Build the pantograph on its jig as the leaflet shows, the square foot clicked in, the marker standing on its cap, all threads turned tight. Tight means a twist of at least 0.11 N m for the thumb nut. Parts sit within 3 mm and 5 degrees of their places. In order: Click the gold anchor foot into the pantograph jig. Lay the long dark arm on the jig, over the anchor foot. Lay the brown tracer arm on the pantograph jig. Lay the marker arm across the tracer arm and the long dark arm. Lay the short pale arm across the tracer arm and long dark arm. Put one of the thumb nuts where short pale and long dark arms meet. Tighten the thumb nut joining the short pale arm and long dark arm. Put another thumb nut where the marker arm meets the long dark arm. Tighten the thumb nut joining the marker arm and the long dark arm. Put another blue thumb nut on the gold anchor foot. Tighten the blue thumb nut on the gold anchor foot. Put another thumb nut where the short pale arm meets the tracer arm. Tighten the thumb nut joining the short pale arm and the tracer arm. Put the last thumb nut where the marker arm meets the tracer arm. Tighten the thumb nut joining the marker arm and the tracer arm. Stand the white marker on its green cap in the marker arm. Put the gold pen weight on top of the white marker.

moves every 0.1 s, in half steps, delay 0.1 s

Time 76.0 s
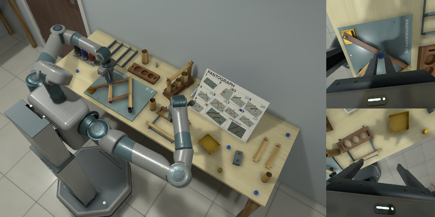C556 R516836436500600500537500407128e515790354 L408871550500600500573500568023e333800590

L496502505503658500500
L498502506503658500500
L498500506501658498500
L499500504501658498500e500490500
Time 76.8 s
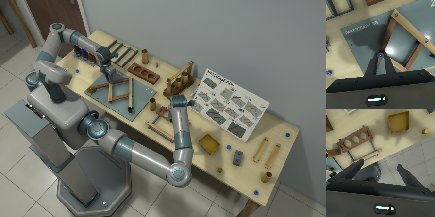C556 R516836436500600500537500407128e515789354 L408871550500600499559499419023e333797591

L500500503501594498500e506488500
L500500503501566498511
L500500503501540498500
hold
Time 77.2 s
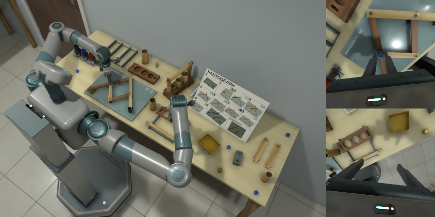C556 R516836436500600500537500407128e515790354 L408871551500600500520499402034e333796591

hold
L498498499501494498500
L498498499500452500500
L497498500500406500500
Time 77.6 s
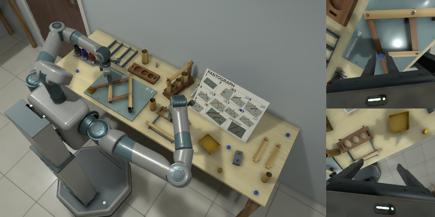C556 R516836436500600500537500407128e515790354 L408871551501600500522500402034e333796591

L497500500500370500500
L497500500500352500500
L497500500501346498500
L497498500501344498500e500508500
